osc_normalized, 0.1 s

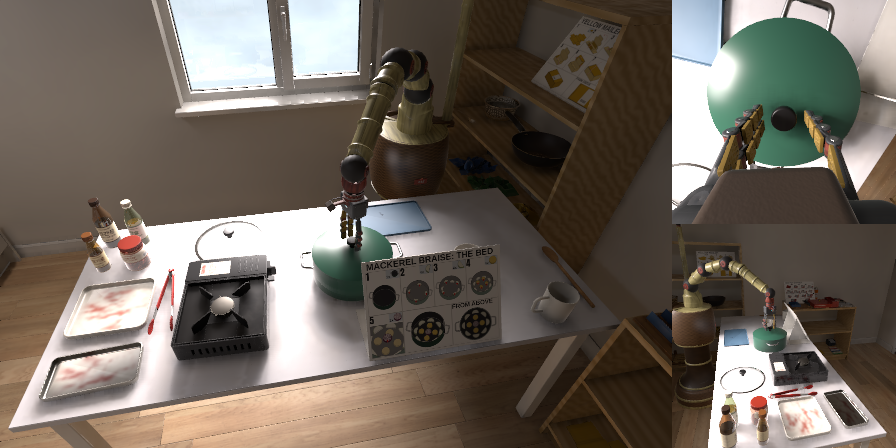R 660 -435 166, 0 0 -100, 97 26 0, 65. Base. Camera 1599 -663 1022, -76 14 -63, 19 98 -1

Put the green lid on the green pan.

[0.000, -0.001, 0.095, 0.000, 0.000, 0.000, -0.21, 0.000, 0.000, 0.000]
